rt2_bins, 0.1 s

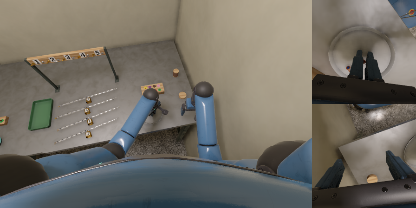R 408 -213 139, 0 0 -100, 0 100 0, 94. L 459 2 34, 2 -1 -100, -68 73 -2, 11. Camera 93 -3 884, 45 -2 -89, -5 -100 0

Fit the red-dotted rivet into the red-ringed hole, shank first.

0 128 128 128 128 128 128 0 130 127 136 119 128 136 232
